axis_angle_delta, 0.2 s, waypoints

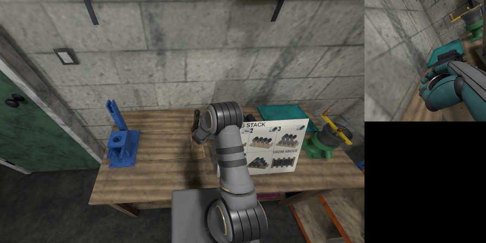R 582 -73 141, 97 -8 -24, -9 -100 -2, 0, tips 18 45 94, 18 69 105, 4 42 90. Base. Head -3 50. Camera 18 155 761, 64 -3 -77, -5 -100 0

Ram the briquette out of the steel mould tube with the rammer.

position: -2.3 2.8 5.7; rotation: -0.82 0.36 -0.44 0.1; thumb: 0.1 2.0 -1.6; index: 0.0 0.4 0.0; middle: 0.1 -0.6 -0.3
base: 0.0 0.0 0.0
head: 0.1 0.0
